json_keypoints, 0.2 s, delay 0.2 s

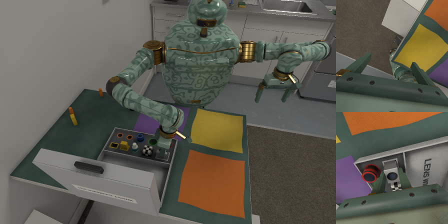R 569 -203 68, -4 -13 -99, 96 -27 0, 33. L 410 275 208, 0 0 -100, 0 -100 0, 110. Base. Camera 1104 -216 798, -73 4 -69, 4 100 1
{"right": {"points": [573.4, -187.3, 186.8, 542.9, -195.9, 68.0, 594.2, -210.6, 67.9]}, "left": {"points": [409.9, 274.8, 327.8, 410.3, 210.0, 207.6, 410.2, 340.0, 207.9]}, "base": [0.0, 0.0, 0.000]}

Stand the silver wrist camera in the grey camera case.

{"right": {"points": [573.2, -187.2, 178.6, 547.6, -197.3, 59.9, 589.3, -209.2, 59.8]}, "left": {"points": [409.6, 274.6, 327.9, 410.1, 209.9, 207.8, 410.0, 339.9, 208.0]}, "base": [0.2, 0.0, 0.000]}
